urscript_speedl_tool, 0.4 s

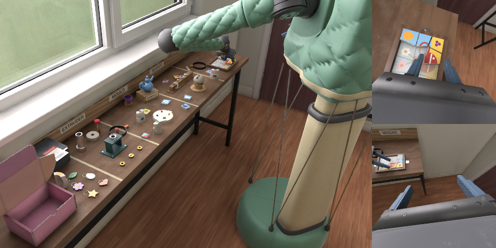R 667 694 2071, -59 59 55, 52 -25 82, 110. L 313 883 2008, 34 75 57, 88 -3 -48, 51. Base. Camera 927, 2 57 82, 100 -4 0

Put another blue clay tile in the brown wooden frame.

speedl(in_tool([0.000, -0.001, -0.001, 0.00, 0.00, 0.00]), a=5) # right
rq_move(0) # right
speedl(in_tool([-0.057, 0.026, -0.180, 0.03, -0.21, -0.46]), a=5) # left
rq_move(138) # left
set_base([0.000, 0.000, 0.000])
